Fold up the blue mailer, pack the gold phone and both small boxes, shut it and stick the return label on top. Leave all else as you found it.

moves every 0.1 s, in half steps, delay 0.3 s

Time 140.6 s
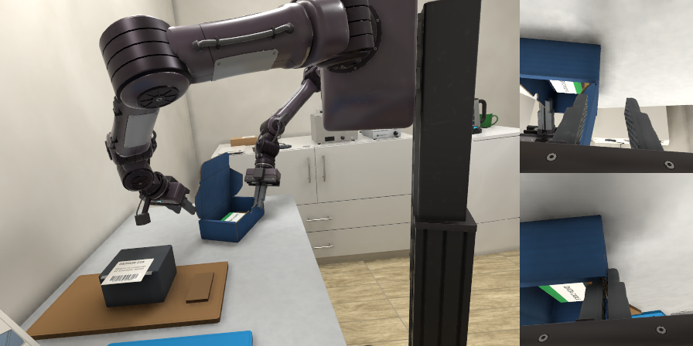C516 R489596484478577440594500465003e556498560 L443581451525571566406500535038e468494352

L508484549501500498497
L510484537e487496528
L506488521500500500497
L502494507500500500497
hold
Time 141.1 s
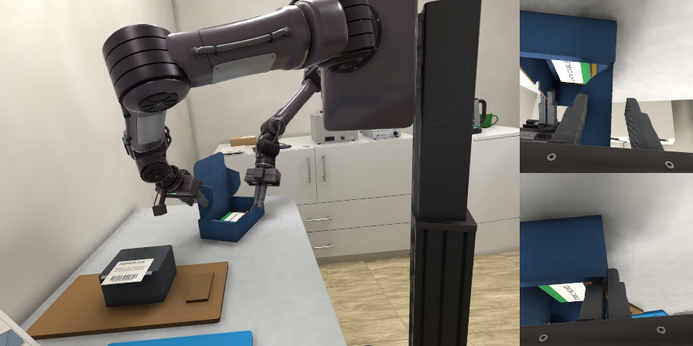C516 R489596485477577440593500463003e556498560 L449579462526571566407501536039e467495357

L503498500502498501464
hold
hold
hold
hold
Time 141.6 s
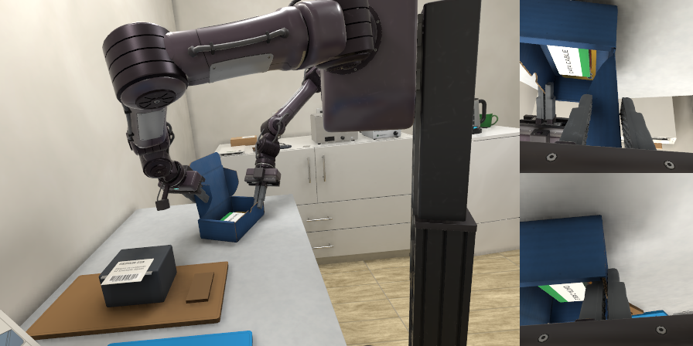C516 R489596485477577440593500463003e556499561 L450578465526571566407500536023e466494358

hold
hold
L500500500500498500500
hold
hold
L502500501500498500532
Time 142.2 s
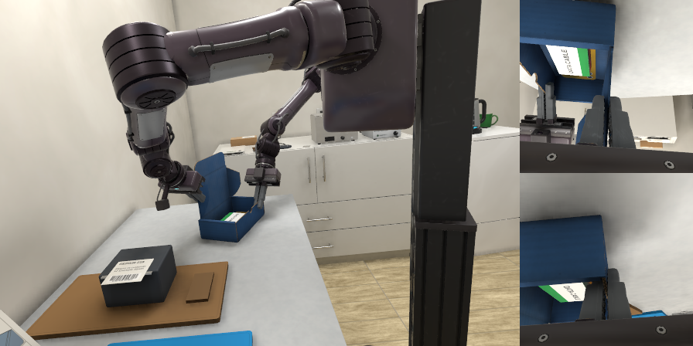C516 R489596485477577440593500464003e556499561 L450578465526571566407500537005e466494358

hold
hold
hold
hold
hold
hold
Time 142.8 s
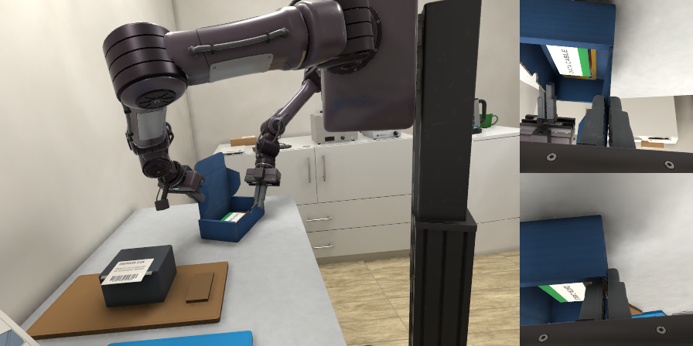C516 R489596485477577440593500464003e556499561 L450578465527571566407501537007e466494359

hold
L498502490
L492508478
L488510461
L483506449
